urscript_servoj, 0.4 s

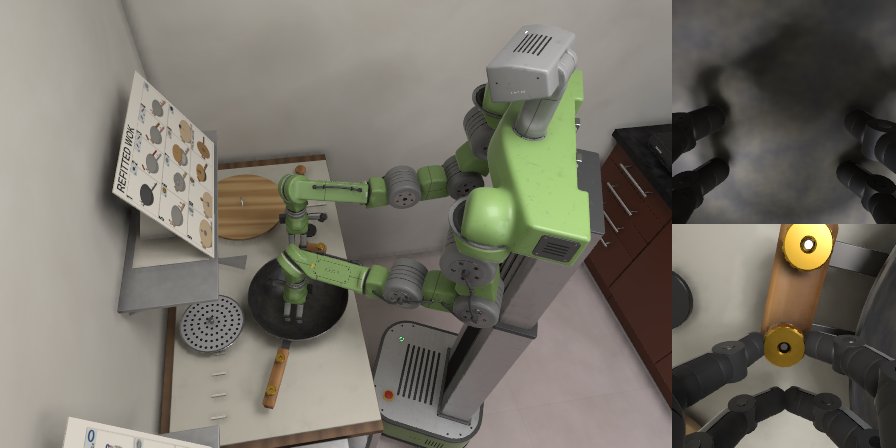R joints -21 10 56 32 42 -122 -47, 552 -21 103, 0 0 -100, -34 94 0, 18, tips 18 -17 147, 18 18 146, -18 6 143, -18 -6 143. L joints -4 -20 85 19 31 -101 133, 491 166 31, 1 0 -100, 13 -99 0, 70, tips 18 43 147, 18 -43 147, -18 -43 147, -18 43 147. Torso joints 779. Base. Camera 200 825 1327, 16 -61 -78, -96 -29 2
servoj([-0.3600, 0.1779, 0.9815, 0.5560, 0.7297, -2.1273, -0.8204]) # right
rq_move(218) # right
set_thumb([0.018, -0.017, 0.147]) # right
set_index([0.018, 0.018, 0.146]) # right
set_middle([-0.018, 0.006, 0.143]) # right
set_ring([-0.018, -0.006, 0.143]) # right
servoj([-0.0751, -0.3433, 1.4753, 0.3380, 0.5466, -1.7651, 2.3207]) # left
rq_move(113) # left
set_thumb([0.018, 0.043, 0.147]) # left
set_index([0.018, -0.043, 0.147]) # left
set_middle([-0.018, -0.043, 0.147]) # left
set_ring([-0.018, 0.043, 0.147]) # left
set_torso([0.779])
set_base([0.000, 0.000, 0.0000])

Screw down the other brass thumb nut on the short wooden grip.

servoj([-0.3355, 0.1420, 1.0931, 0.4421, 0.6993, -2.0714, -0.1220]) # right
rq_move(248) # right
set_thumb([0.018, -0.002, 0.141]) # right
set_index([0.018, -0.004, 0.138]) # right
set_middle([-0.018, -0.003, 0.138]) # right
set_ring([-0.018, 0.004, 0.138]) # right
servoj([-0.0752, -0.3411, 1.4454, 0.3388, 0.5298, -1.7341, 2.3086]) # left
set_index([0.018, -0.044, 0.147]) # left
set_middle([-0.018, -0.048, 0.147]) # left
set_ring([-0.018, 0.046, 0.148]) # left
set_base([0.000, 0.000, -0.0001])
